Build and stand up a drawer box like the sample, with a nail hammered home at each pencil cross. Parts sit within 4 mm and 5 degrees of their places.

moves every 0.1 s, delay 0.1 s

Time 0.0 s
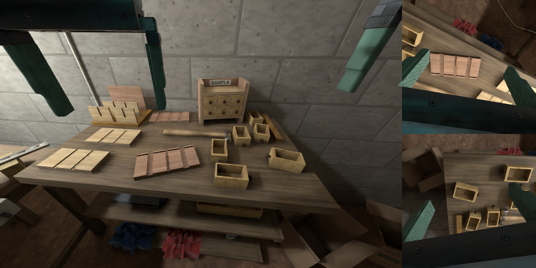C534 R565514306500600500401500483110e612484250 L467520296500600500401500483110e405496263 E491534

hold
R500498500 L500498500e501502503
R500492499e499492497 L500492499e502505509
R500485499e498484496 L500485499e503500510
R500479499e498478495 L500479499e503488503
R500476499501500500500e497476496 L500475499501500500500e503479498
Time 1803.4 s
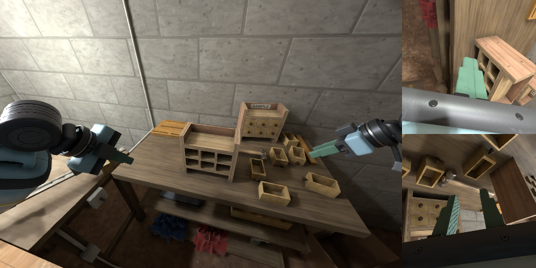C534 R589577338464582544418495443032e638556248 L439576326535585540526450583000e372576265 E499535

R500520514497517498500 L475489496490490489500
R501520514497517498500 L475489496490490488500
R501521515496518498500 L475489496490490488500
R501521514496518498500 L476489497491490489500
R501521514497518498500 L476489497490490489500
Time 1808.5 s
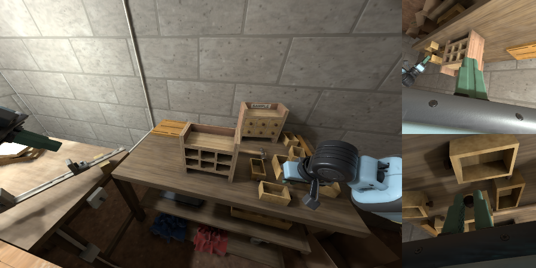C534 R570603326509590542402500520014e628570263 L403558321564572527462500592000e359569248 E499535

R455497471500501501500
R455497471e475510527
R454497471e473500532
R454497471499500500500e470489537
R455497470e466483538
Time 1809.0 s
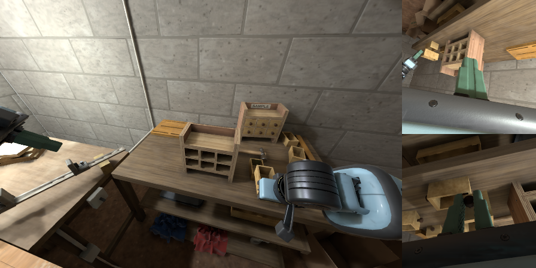C534 R545601310509590542402500521014e614572279 L403559321564572527462500592000e360569248 E499535

R456497470e460480538
R455498472e454476538
R454500478499501500500e449473536
R454503488e448469530
R461509508e461470519
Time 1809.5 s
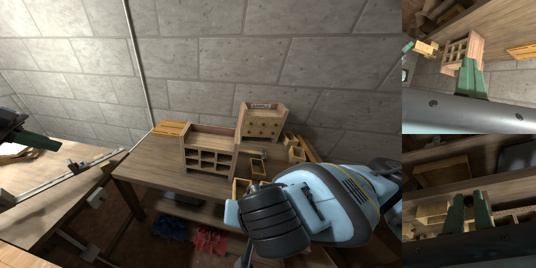C534 R521601298510591541402500522014e589558298 L403559321564572527462500592000e360569248 E499535

R470514527500501501500e476473510
R481514535e487484504
R489511533e495497501
R496506526e501501500
R501502519
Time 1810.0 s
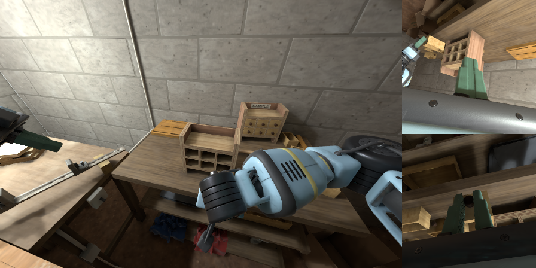C534 R511607312510591541403500523014e582551301 L403559321564572527462500592000e360569248 E499535

R502500511
R501499504
hold
hold
R501503503503501499500
R502505506506501498500
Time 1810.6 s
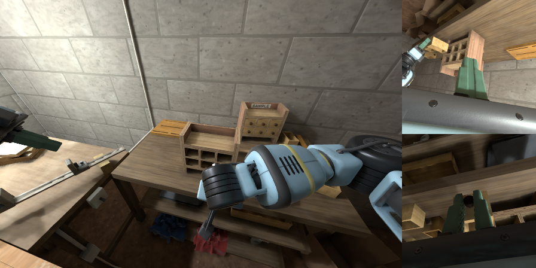C534 R511607315509591541403500523014e582551301 L403558321564572527462500592000e360569248 E499535

R502507508508500498500
R502507508508500498500
R502507507507500498500
R502504506505500499500
R501502504
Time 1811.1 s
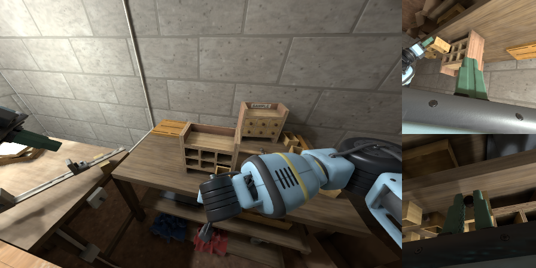C534 R512610319513584553403500524014e581553301 L403558321564572527462500592000e360569248 E499535

hold
hold
hold
R499499499
R498499499501501500500
hold
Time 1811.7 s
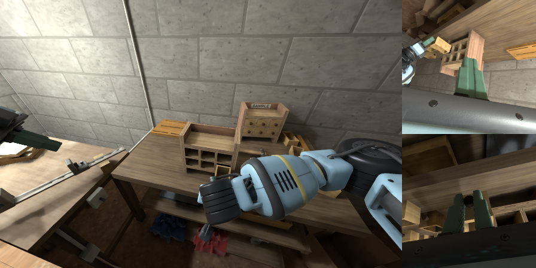C534 R512610320513583554403499524014e580553301 L403558321564572527462500592000e360569248 E499535

hold
hold
R500499501
R500499501499499500500
R500500502
R500500502
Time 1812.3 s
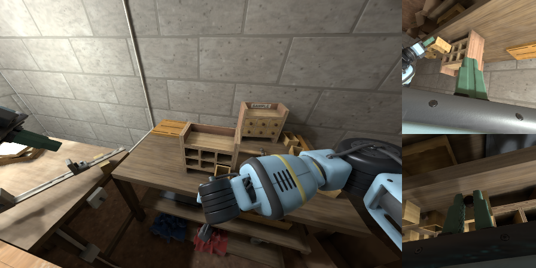C534 R512610320513584553403500524014e581553301 L403558321564572527462500592000e360569248 E499535

R501500502
hold
R500500501
R500500501
R500500502
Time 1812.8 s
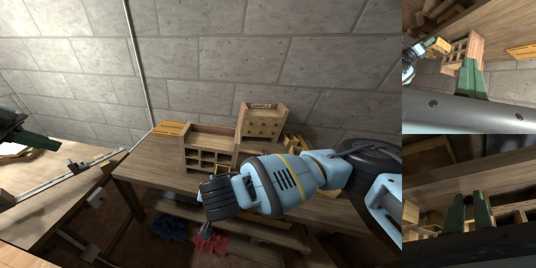C534 R512610321513584553403500524014e581553301 L403558321564572527462500592000e360569248 E499535

R501500502
R501500502
R500501501
R500500501
R500499501499500500500
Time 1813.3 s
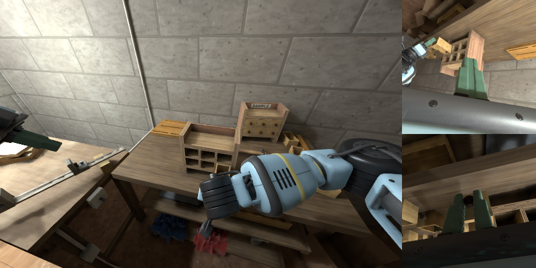C534 R512611322513584553403500524014e581553301 L403558321564572527462500592000e360569248 E499535

R500497501497500500500
R500496501496500501500
R500495501496500501500
R500495501495500501500
R500495501495500501500
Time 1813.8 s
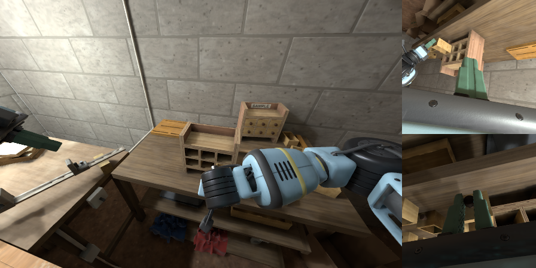C534 R512608322511588546403500524014e583552301 L403558321564572527462500592000e360569248 E499535

R501495502496500501500e504494499
R501496503497500501500
R501498504498500501500
R501500504
hold
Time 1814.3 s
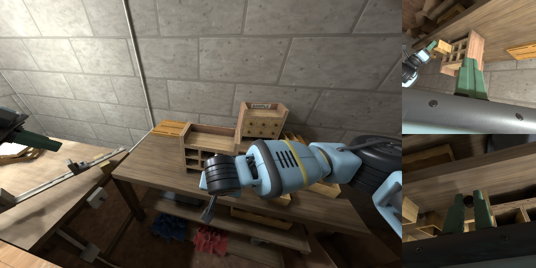C534 R513607324510590543403500523014e584550300 L403559321564572527462500592000e360569248 E499535

hold
hold
R500500501500500500508
R501500503
R502500505
R502500506
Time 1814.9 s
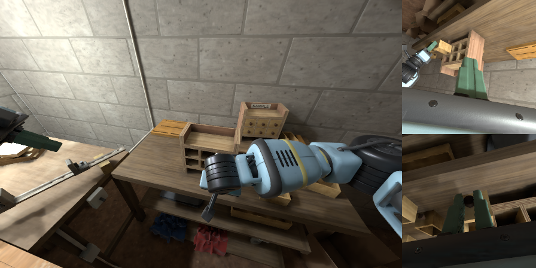C534 R513607325510590543403500523015e585550300 L403559321564572527462500592000e360569248 E499535

R501500506
R501500505
R501500505
R501500505
R502500506
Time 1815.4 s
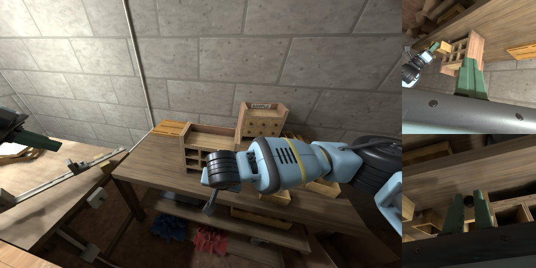C534 R514607328510590543403500523015e585551300 L403559321564572527462500592000e360569248 E499535

R502500506
R502500505
R501500505
R501500505
R501500505
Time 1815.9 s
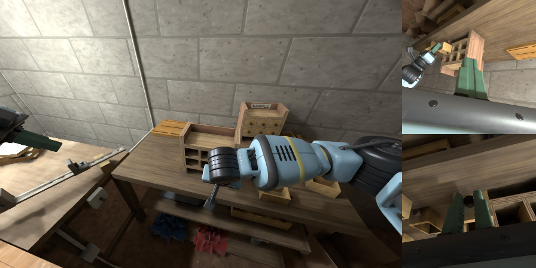C534 R515607331510590542403500524015e586551300 L403559321564572527462500592000e360569248 E499535

R502500506
R502500506
R501500505
R501500505
R501500504
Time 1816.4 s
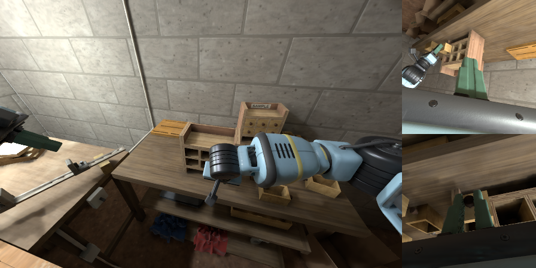C534 R515607334510590542403500524015e586551300 L403559321564572527462500592000e360569248 E499535

hold
hold
hold
R500500501
R501500504
R501500505
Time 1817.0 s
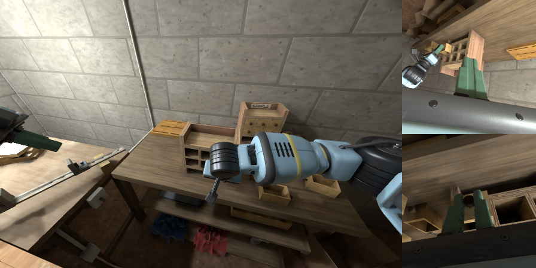C534 R516607335510590543403500523015e586551300 L403559321564572527462500592000e360569248 E499535

R501500505
R501500506e500496500
R502500506
R501499505
R501500505
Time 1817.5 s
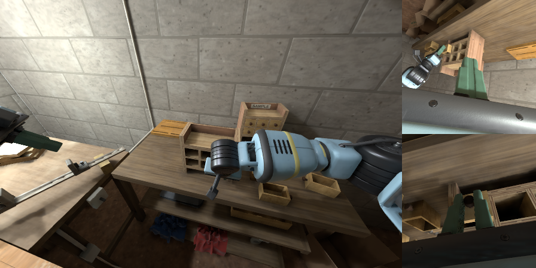C534 R516607338510590542403500524015e586550300 L403559321564572527462500592000e360569248 E499535

R501500506
R502500506
R502500505
R501500505
R501500506
